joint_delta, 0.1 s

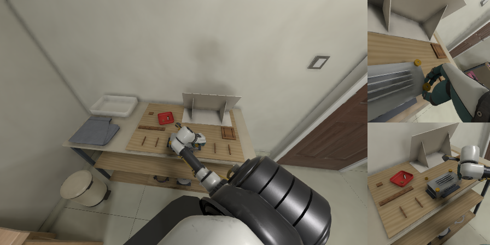R joints 2 13 96 -25 -100 89, 360 -411 80, 0 0 -100, -7 -100 0, 21, tips 15 28 124, 24 65 125, 5 64 125, -10 43 56, -22 42 51. Torso joints 456. Base. Head -39 45. Camera 55 -55 760, 54 -44 -71, -63 -78 0

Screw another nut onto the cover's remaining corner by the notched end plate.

R402556596582656301511t500495500i499505500m501507500r500499504l500499503 B500500500
